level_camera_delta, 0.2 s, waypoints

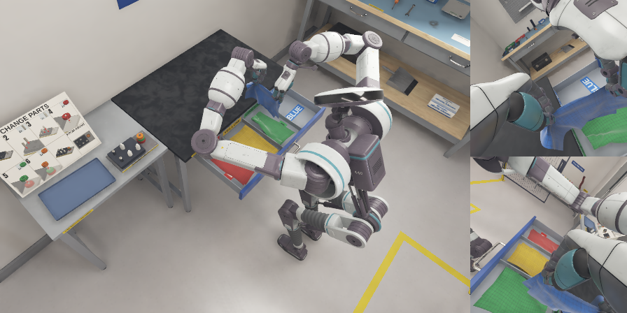R 313 1177 1117, -1 100 0, -66 -1 -75, 0, tips 19 51 153, 30 61 154, 5 61 154. L 191 1172 1227, 1 100 1, -66 1 -75, 0, tips 25 -57 152, 30 -75 152, 6 -61 155. Base. Camera 2158, 6 84 54, 100 -7 0

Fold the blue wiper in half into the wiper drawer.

R515503501500500500500t506530487i498480491m501490495 L516503501500500500500t500474488i499512496m500510495 B500500500
